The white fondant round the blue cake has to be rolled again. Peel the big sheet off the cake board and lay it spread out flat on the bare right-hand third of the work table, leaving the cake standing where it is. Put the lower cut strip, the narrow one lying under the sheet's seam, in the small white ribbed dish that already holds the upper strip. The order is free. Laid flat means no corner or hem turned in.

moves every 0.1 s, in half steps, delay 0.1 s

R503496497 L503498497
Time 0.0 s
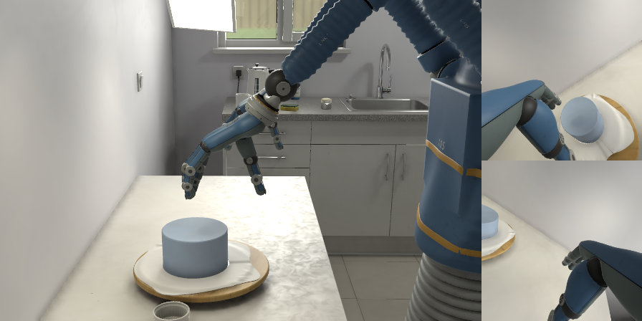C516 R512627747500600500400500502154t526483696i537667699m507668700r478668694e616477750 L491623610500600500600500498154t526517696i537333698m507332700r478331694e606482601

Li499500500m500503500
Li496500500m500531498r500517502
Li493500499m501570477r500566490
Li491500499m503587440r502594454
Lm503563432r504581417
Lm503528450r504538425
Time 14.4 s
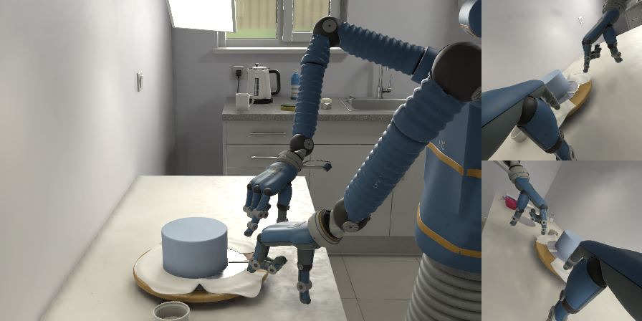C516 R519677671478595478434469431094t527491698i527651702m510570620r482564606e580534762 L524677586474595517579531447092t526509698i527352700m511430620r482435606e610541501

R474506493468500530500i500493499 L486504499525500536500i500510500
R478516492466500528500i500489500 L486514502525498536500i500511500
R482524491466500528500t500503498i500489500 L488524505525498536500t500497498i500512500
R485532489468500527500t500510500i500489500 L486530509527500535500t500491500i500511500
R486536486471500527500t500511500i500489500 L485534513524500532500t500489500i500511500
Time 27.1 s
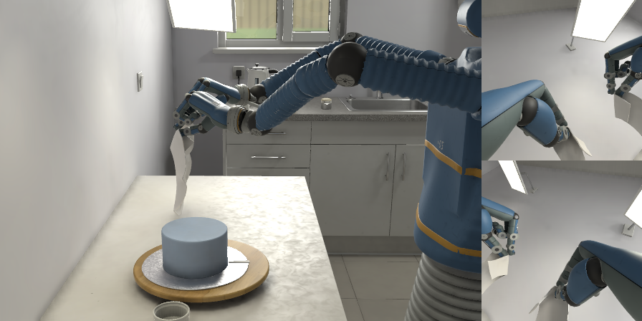C516 R450604776426559468446419477000t526558699i531582700m511572601r481569590e614543816 L449604716426558534553581475000t526445699i531421699m511428601r482431591e572540603

hold
hold
hold
hold
hold
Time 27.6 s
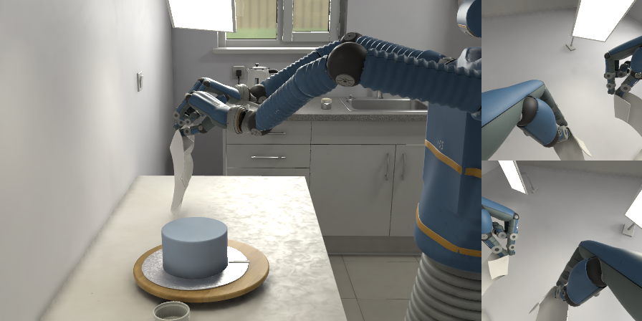C516 R450604776426559468446419477000t526558699i531582700m511572601r481569590e614543816 L449604716426558534553581475000t526445699i531421699m511428601r482431591e572540603

hold
hold
hold
hold
hold
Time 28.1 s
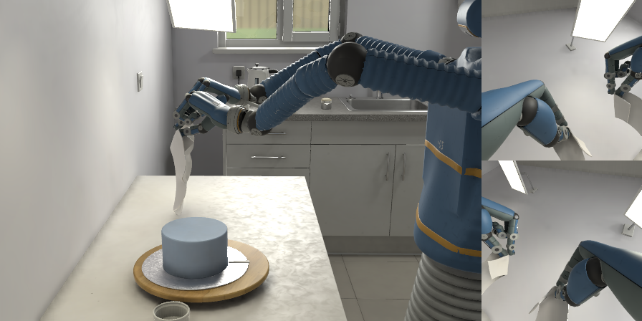C516 R450604776426559468446419477000t526558699i531582700m511572601r481569590e614543816 L449604716426558534553581475000t526445699i531421699m511428601r482431591e572540603

hold
hold
hold
hold
hold
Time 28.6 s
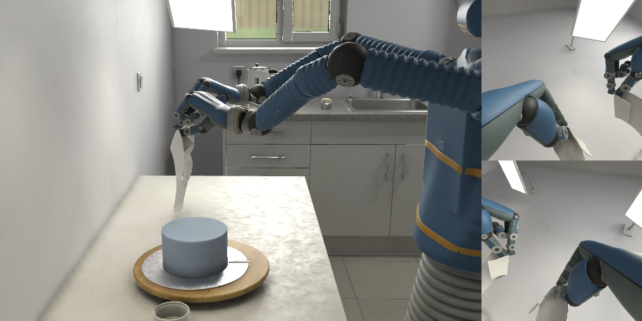C516 R450604776426559468446419477000t526558699i531582700m511572601r481569590e614543816 L449604716426558534553581475000t526445699i531421699m511428601r482431591e572540603

hold
hold
hold
hold
R504494507 L504496507
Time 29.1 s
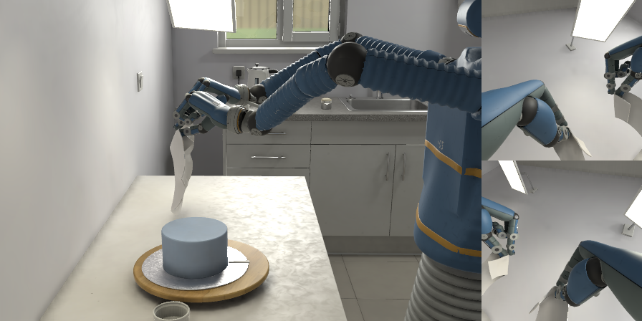C516 R450604776426559468446419477000t526558699i531582700m511572601r481569590e614543816 L449604716426558534553581475000t526445699i531421699m511428601r482431591e572540603

R504494517 L504496517
R505494525 L505496525
R505496527 L505494527
R503496526 L505494525
R503494526 L505494525
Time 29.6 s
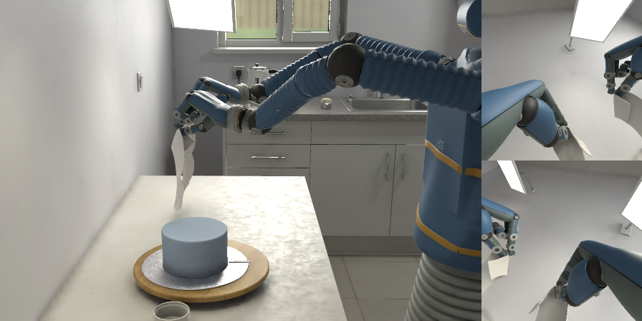C516 R451604782425558468446419477000t526558699i531582700m511572601r481569590e614543816 L449604721426558534553581475000t526445699i531421699m511428601r482431591e573541607

R504494523 L505496525
R508496525 L508496525
R528504524 L528502524500500500500e502524527
R550512526500502497500 L553512523499500498500e501516523
R572518526 L572520523499498498500e504510517
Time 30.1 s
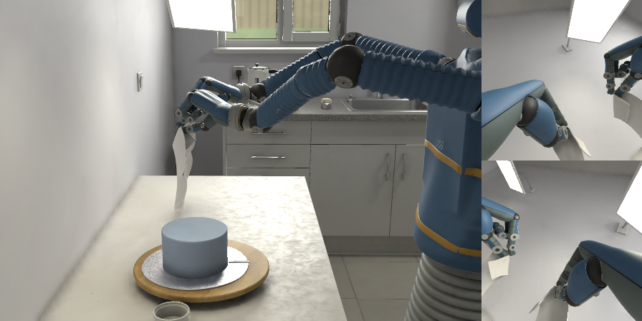C516 R454605787426559468446419477000t526558699i531582700m511572601r481569590e617543818 L453605727427559534554581475000t526445699i531421699m511428601r482431591e573542611

R580520524500500497500 L578520521499498498500
R581522516502500496500 L578524515499500496500
R579526507e542512528 L576524504
R575528500e543516527 L573528496498500494500
R576530497500498497500e542520525 L573530494
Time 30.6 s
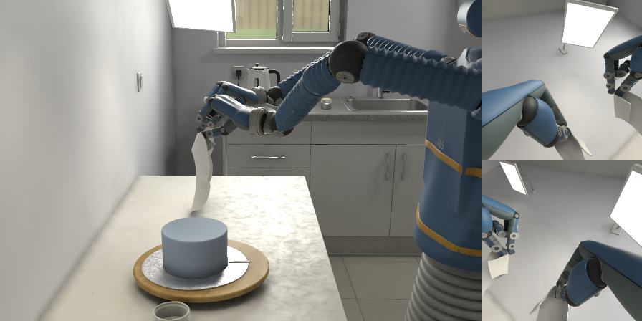C516 R471611791426561470444421477000t526558699i531582700m511572601r481569590e632545828 L470611730428560534555580475000t526445699i531421699m511428601r482431591e574539612

R573534496500498497500e536522522 L571536495
R571538498500498494500e534520519 L570538496497500497500
R568542497 L568542497
R567544496 L566546497496500495500
R566546494500498497500 L565550500
